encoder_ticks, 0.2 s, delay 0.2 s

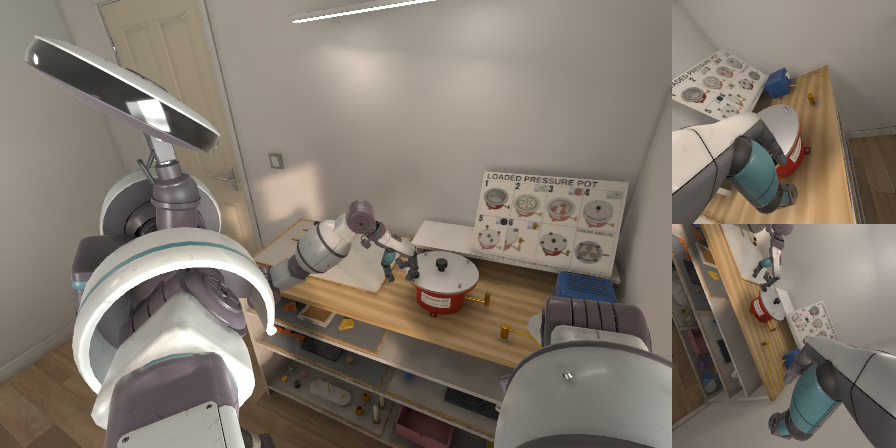R joints 46 103 -36 128 87 -34 -29, 544 -451 1139, 37 -27 -89, 58 81 -1, 34, tips 21 21 153, 21 96 155, 9 54 93. L joints 38 20 -21 119 28 -93 7, 633 95 967, 0 1 -100, -89 46 1, 20, tips 22 -28 153, 23 -82 154, 9 -54 93. Torso joints 528. Base. Camera 76 -598 1640, 39 79 -46, 87 -49 -10
2568,3222,1634,3503,3032,1657,1724,34,21,21,153,21,96,155,9,54,93,2481,2273,1812,3403,2369,987,2125,20,22,-28,153,23,-82,154,9,-54,93,528,0,0,2048

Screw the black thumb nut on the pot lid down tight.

2566,3215,1638,3499,3029,1649,1725,34,21,21,153,21,96,155,9,55,92,2502,2285,1832,3356,2397,1004,2096,22,22,-28,153,22,-87,154,9,-54,93,528,0,0,2048
